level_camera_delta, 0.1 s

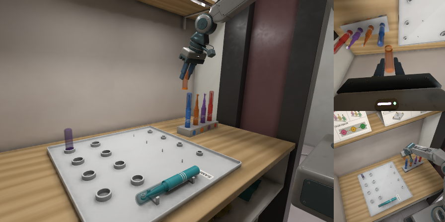R 82 8 806, -28 90 34, -77 0 -64, 25. Base. Camera 284, 1 21 98, 100 -3 0

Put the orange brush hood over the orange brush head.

R541492535500508500475 B500500500
